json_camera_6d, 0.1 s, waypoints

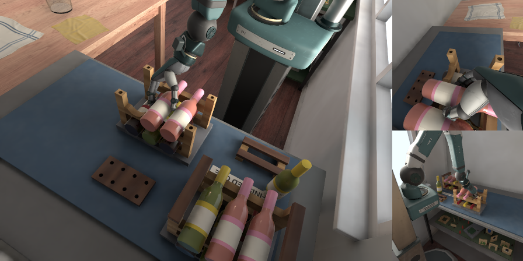R -94 -72 636, -3 99 12, -83 -9 55, 58, tips 17 11 125, 23 83 125, 6 84 125. Base. Camera 1427, 13 -58 -81
{"arm": {"position": [-0.094, -0.072, 0.636], "rotation": [-0.560, 0.084, -0.824, -0.828, -0.095, 0.553], "gripper": 0.058, "thumb": [0.017, 0.011, 0.125], "index": [0.023, 0.083, 0.125], "middle": [0.006, 0.084, 0.125]}, "base": [0.000, 0.000, 0.000]}

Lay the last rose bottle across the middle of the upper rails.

{"arm": {"position": [-0.092, -0.100, 0.632], "rotation": [-0.564, 0.102, -0.820, -0.826, -0.095, 0.556], "gripper": 0.066, "thumb": [0.013, 0.003, 0.124], "index": [0.023, 0.083, 0.125], "middle": [0.006, 0.085, 0.125]}, "base": [0.000, 0.000, 0.001]}
